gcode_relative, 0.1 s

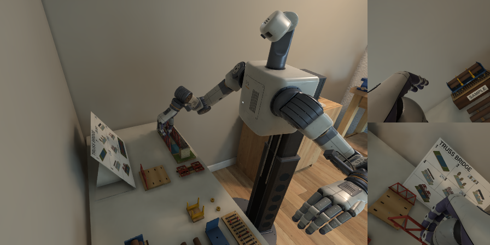R 505 -123 210, 1 1 -100, 97 25 1, 1, tips 15 38 124, 21 54 124, 4 53 123, -10 40 66, -22 39 59. L 209 499 328, 56 14 -82, -79 -21 -58, 96, tips 15 12 123, 21 -106 124, 4 -106 125, -13 -107 122, -28 -104 102. Base. Camera 568 729 778, -16 -85 -51, -98 18 1

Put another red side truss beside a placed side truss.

T1 G91 G1 X-14.4 Y-15.3 Z7.6 A0.1 B0.3 C0.5 S0.0
